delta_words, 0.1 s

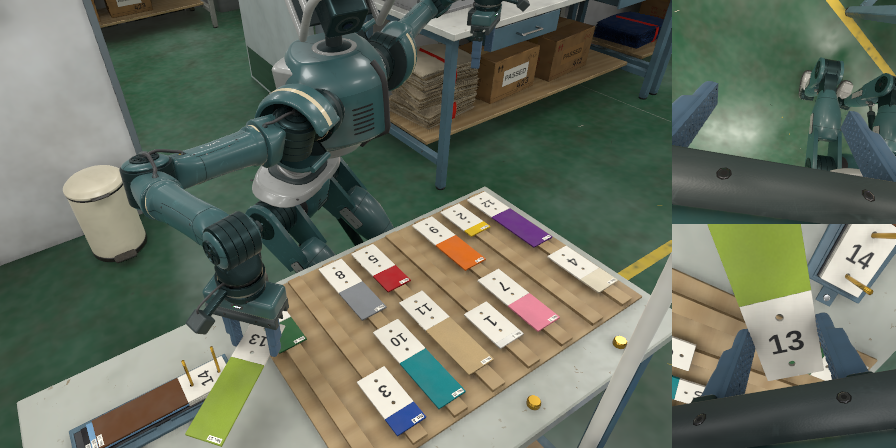R -163 647 508, -1 100 -1, -94 -1 33, 55. L 356 556 1356, 1 100 0, -47 1 -88, 110. Base. Camera 1570, -4 63 77, 100 6 0

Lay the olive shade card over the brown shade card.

R left 41 up 1 cw 15 close 10 L right 0
